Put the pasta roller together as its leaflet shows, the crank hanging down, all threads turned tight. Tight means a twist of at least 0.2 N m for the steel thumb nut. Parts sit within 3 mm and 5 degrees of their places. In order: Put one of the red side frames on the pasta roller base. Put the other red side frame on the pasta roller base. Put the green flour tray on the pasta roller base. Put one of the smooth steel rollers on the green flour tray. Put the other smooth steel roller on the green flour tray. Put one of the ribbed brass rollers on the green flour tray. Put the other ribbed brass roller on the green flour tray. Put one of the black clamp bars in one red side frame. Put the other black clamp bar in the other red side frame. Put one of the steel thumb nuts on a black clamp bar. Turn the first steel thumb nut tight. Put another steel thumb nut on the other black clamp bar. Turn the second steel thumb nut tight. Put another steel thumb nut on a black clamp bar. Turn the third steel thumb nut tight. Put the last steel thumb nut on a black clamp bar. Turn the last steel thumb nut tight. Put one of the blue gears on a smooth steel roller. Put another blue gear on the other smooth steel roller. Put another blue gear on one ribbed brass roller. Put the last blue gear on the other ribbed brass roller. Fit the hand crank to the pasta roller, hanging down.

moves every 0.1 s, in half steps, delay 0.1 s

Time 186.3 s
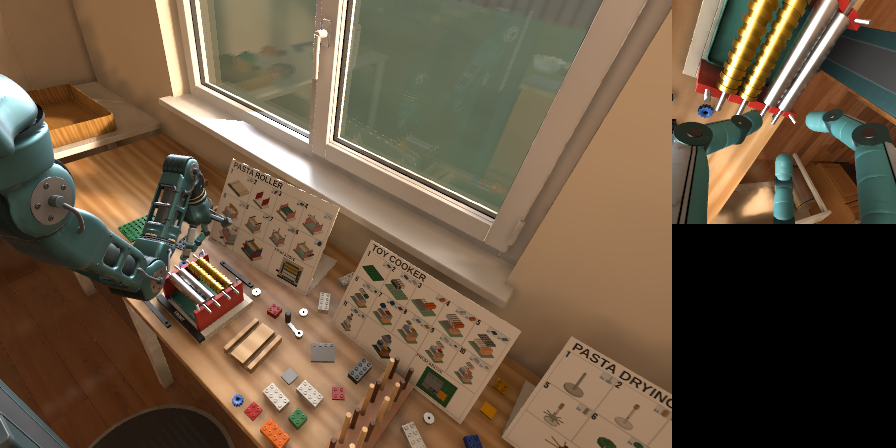C541 R408684425476593472441463428049t500467653i529517653m472516652e407658371

R403512448522504476500
R418534453519504480500
R430564464520502482500
R440584474522502482500
R459590483517502487500
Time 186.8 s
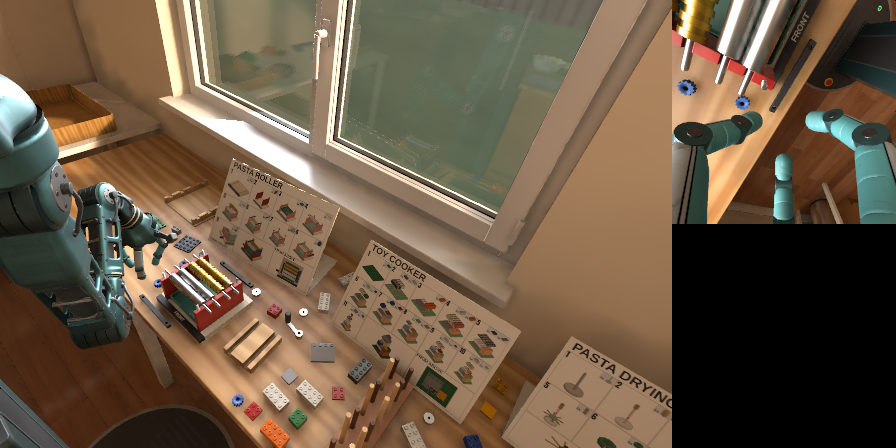C541 R387697414496600494434492425049t500467653i529517653m472516652e402663349

R475586490512500492500
R489572495507500495500
R497552497
R500526500
hold
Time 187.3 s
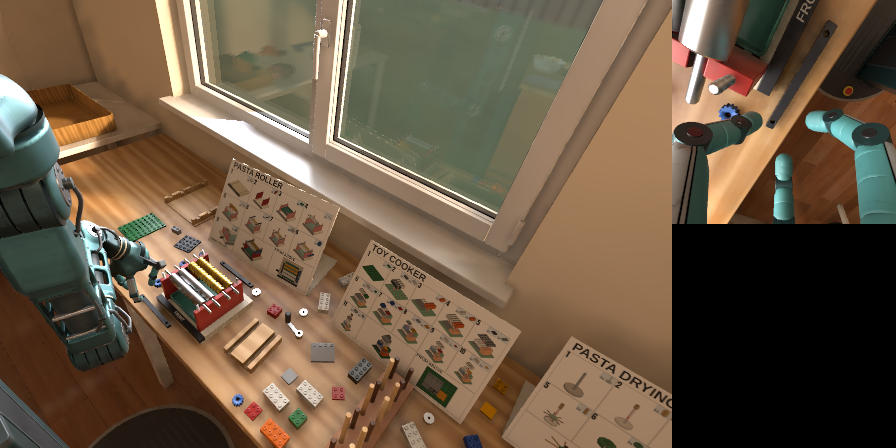C541 R384713413500600500434500425049t500467653i529517653m472516652e404664343

hold
hold
hold
R500516500t500504500i496498500m503498500
R500532500t500505500i495497500m504498500
R500542500500498500500t500505500i495497500m504498500
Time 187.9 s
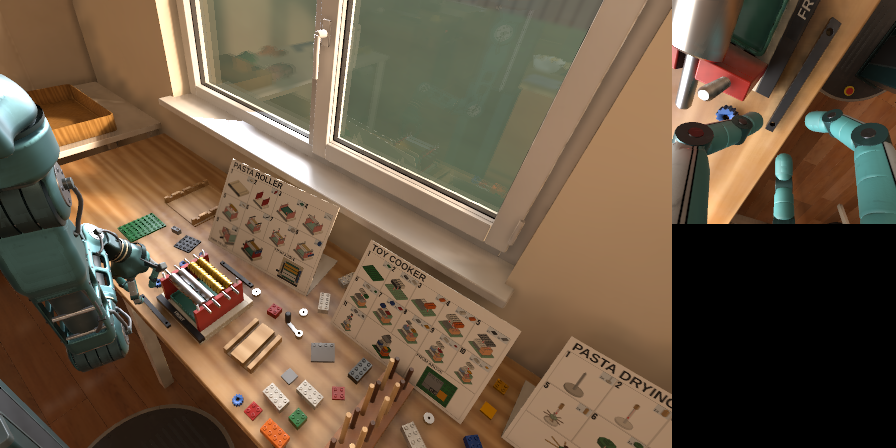C541 R384716413500600499434500425046t500469653i527516653m473516652e404664343

R500544500t500505500i495497500m504498500
R500540500t500505500i496497500m504498500
R500534500t500501500i499499499m502499500
R500526500t500506498i491495496m508496497
R498518500t500501500i499499500m502499500
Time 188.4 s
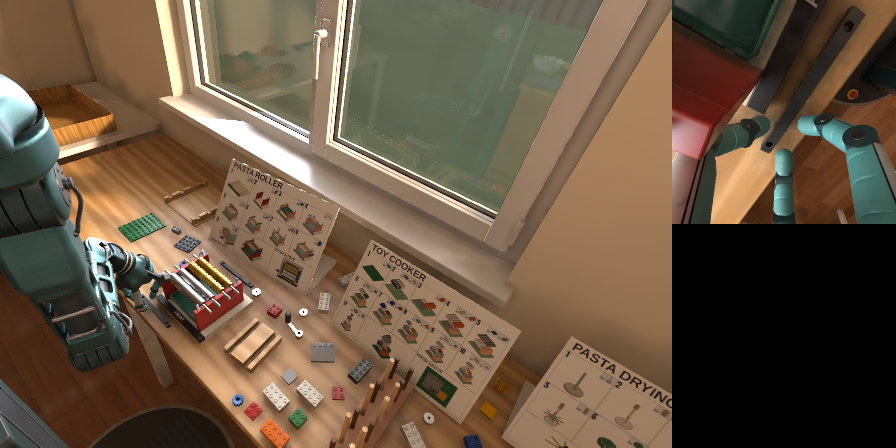C541 R383726413500600499435500424033t500475653i521512652m478513652e404664342

Rt500504499i495497499m504497499
Rt500498501i503502501m499501501
R500504500t500498501i503502501
R500504500500500500500t500497501i503502501m498501501
hold
Rt500500501i500500501m500500501
Rt500503501i498499501m502499501
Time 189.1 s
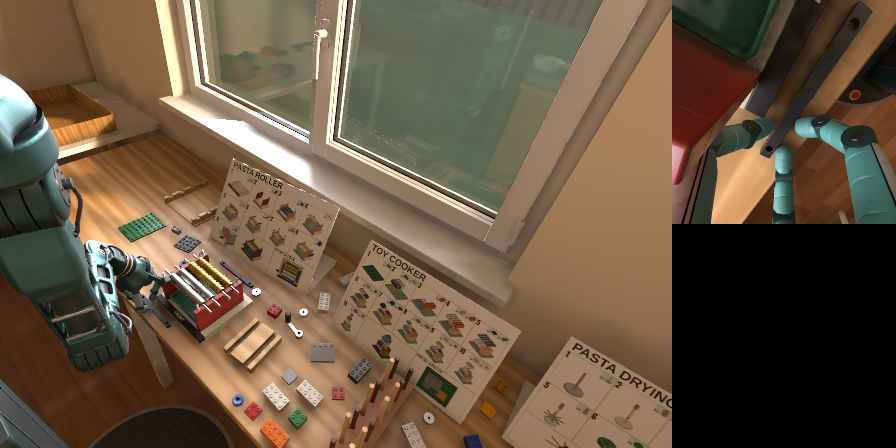C541 R383727413500600500435500424026t500478652i518511651m482511651e404664342

hold
Rt500504500i497498500m503498500
Rt500505500i496498500m504498500
Rt500505500i496498500m504498500
Rt500503500i496498500m504498500
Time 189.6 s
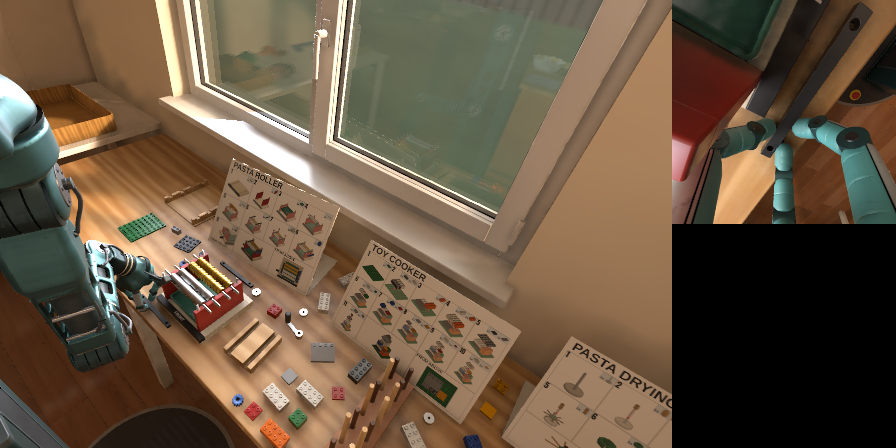C541 R384727413500600501435501424019t500482653i516509653m485509653e404664342

R498506498t500500499i495497500m499500500
hold
Ri495497500
Rt500502499i498499499m502499499
Rt500506498i495497497m507496497
Rt500509496i492495495m511494495
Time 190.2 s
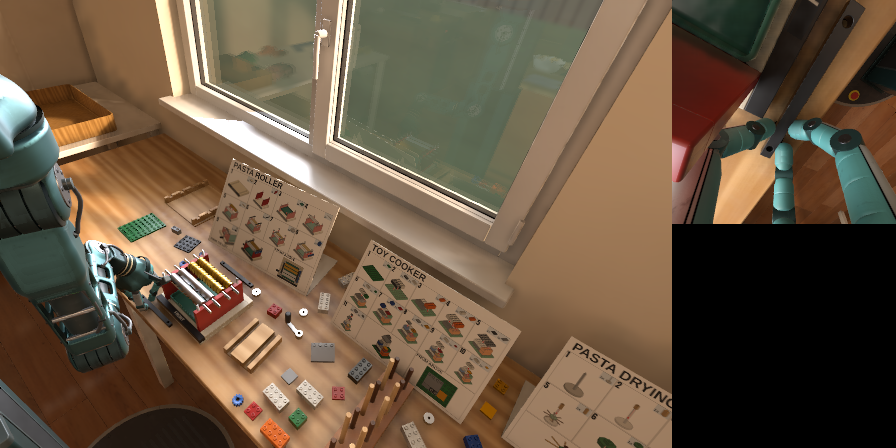C541 R384727413500600500435500424017t500481652i512507652m485509652e404664342

Rt500510496i490494494m510494495
Rm508495496
R496500501502500498500m506496497
R493498503505500495500i492495496m506496497
R488496510508498493500
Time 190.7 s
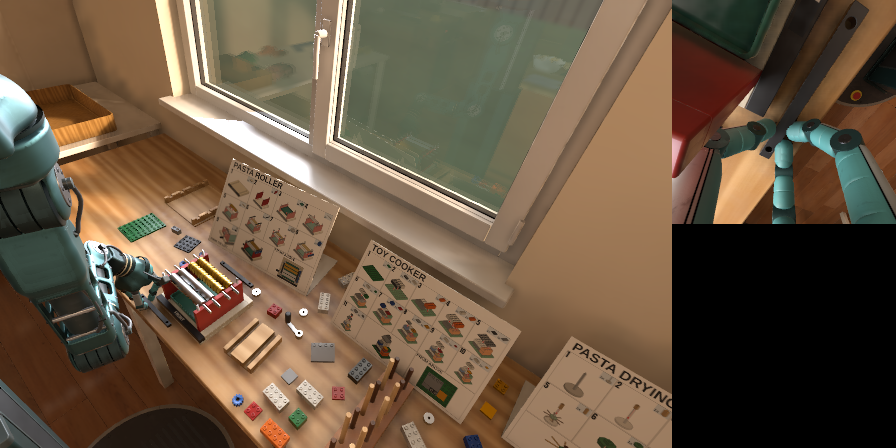C541 R383727413502600502434502425012t500482652i510506651m489506651e404664342

R482496515510500494500i494495496m505496497
R475498519507500495500i494495496m505496497
R472498523i494494496m504496497
R474500525495500503500i494494496m504496497
R476502523490500508500i495494497m504496498
